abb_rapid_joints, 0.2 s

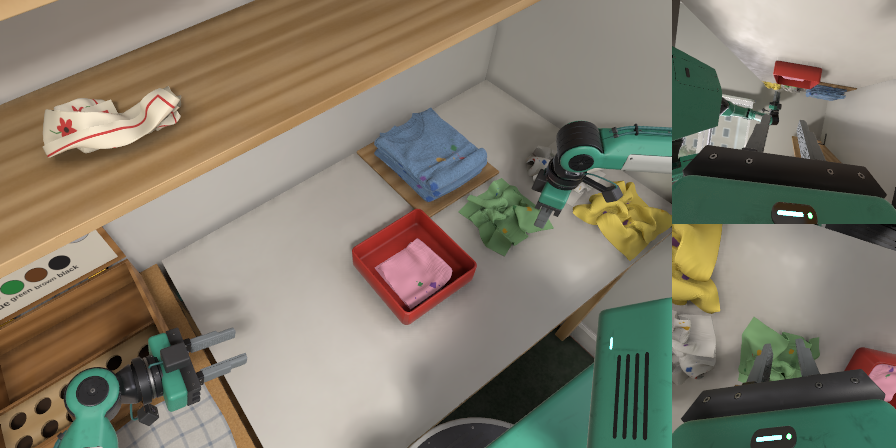R joints 128 77 -123 126 99 -88 21, 430 -377 97, 0 1 -100, -44 90 1, 34. L joints 77 82 -72 106 156 -72 -77, 485 316 208, -4 -94 -34, 100 -4 -1, 40. Torso joints 474. Base. Camera 134 279 938, 52 -26 -81, -53 -84 -7
T_ROB_R: MoveAbsJ [127.9,76.9,-123.4,126.5,98.9,-87.8,20.9], vmax, fine, tool0;
T_ROB_R: g_MoveTo 34.3;
T_ROB_L: MoveAbsJ [76.8,81.5,-71.8,106.0,156.2,-71.9,-76.7], vmax, fine, tool0;
T_ROB_L: g_MoveTo 40.3;
Set_torso [473.6];
Set_base [0.0,0.0,0.0];

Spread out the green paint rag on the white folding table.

T_ROB_R: MoveAbsJ [127.3,78.3,-123.0,126.2,98.0,-88.3,10.7], vmax, fine, tool0;
